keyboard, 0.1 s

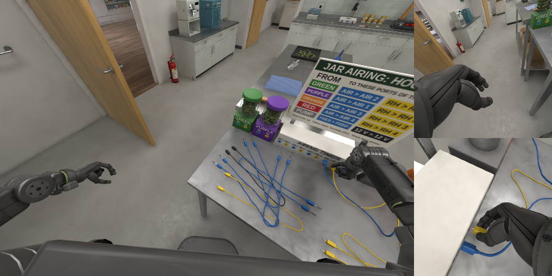R 622 607 320, -18 82 54, 69 50 -52, 8, tips 11 30 103, 19 50 105, 6 51 104, -9 36 47, -18 35 43. L -379 512 229, 37 93 1, 2 1 -100, 21, tips 13 -22 105, 20 -56 106, 5 -56 105, -8 -34 56, -18 -33 50. Base. Head 4 50. Camera 653, 0 77 64, 100 0 0

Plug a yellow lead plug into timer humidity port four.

R> f1 w1 e1 x8 thumb 2 7 -5 index -1 -3 -1 middle -1 -4 -2
